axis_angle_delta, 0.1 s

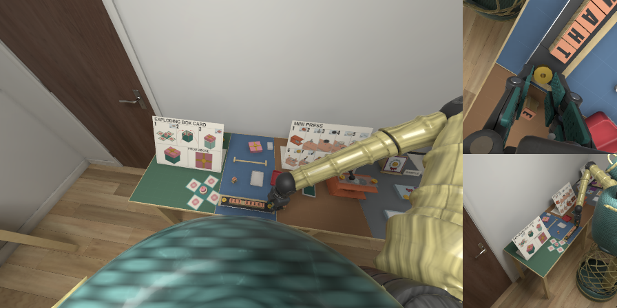R 414 -208 51, 0 1 -100, 98 19 0, 28. Base. Camera 126 0 820, 62 1 -78, 2 -100 0

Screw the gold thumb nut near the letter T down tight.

position: 0.7 0.3 0.1; rotation: -0.02 0.00 1.00 24.0
base: 0.0 0.0 0.0
